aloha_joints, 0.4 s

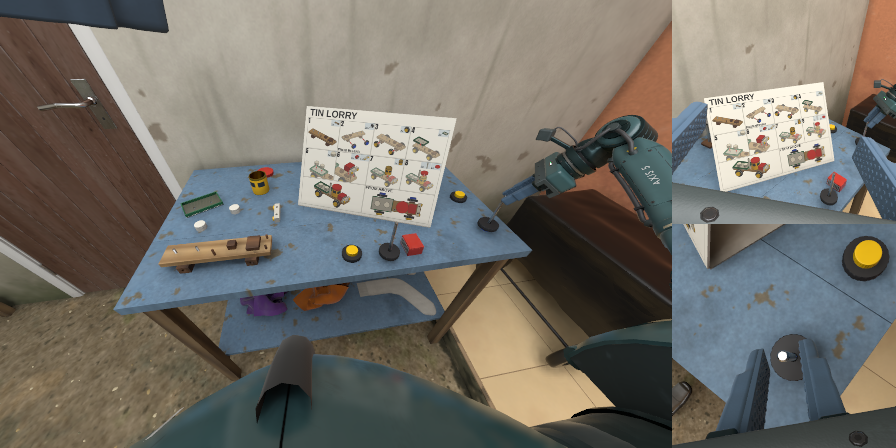R joints 47 64 -20 61 -92 92 -62, 509 -533 119, 34 38 -86, 74 -67 0, 24. L joints 84 57 -25 137 -97 67 30, 357 114 482, 69 -71 -14, -72 -67 -19, 110. Torso joints 296. Base. Head -9 43. Camera 111 -13 468, 72 -11 -69, -16 -99 0
[1.466, 0.992, -0.434, 2.393, -1.698, 1.171, 0.526, 1.00, 0.818, 1.120, -0.356, 1.069, -1.614, 1.603, -1.079, 0.22, 0.296, 0.000, 0.000, 0.000, -0.157, 0.756]

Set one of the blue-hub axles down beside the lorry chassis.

[1.466, 0.992, -0.434, 2.394, -1.698, 1.171, 0.526, 1.00, 0.788, 1.100, -0.364, 1.067, -1.618, 1.562, -1.084, 0.22, 0.296, 0.000, 0.000, 0.000, -0.157, 0.756]
